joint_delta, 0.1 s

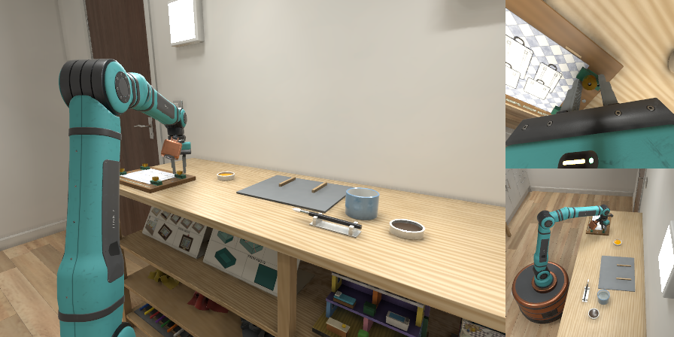R joints -51 10 95 0 75 167, 503 538 889, 0 0 -100, 90 -45 0, 32. Base. Camera 36 -621 1180, 58 78 -23, 80 -60 -2

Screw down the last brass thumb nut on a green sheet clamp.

R500500500500500500502 B500500500
